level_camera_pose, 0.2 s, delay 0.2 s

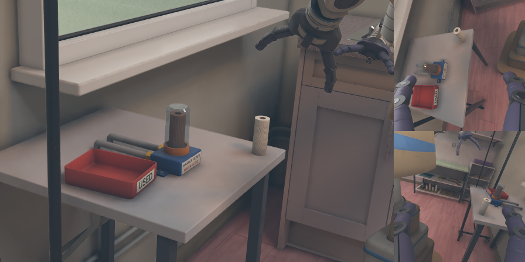R 458 389 1633, -43 11 -90, -89 -18 41, 126, tips 0 -74 146, 0 74 147. L 199 292 1161, -13 73 67, 86 41 -29, 126, tips 0 75 146, 0 -74 147. Base. Camera 585, 2 35 94, 100 -6 0
R614597658457511410411482541126t500500500i500500500 L550573540487573567586541471126t500500500i500500500 B500500500

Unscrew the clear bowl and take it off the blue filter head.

R613597658457511410411482541126 L549573539488573567586541471126 B514577544
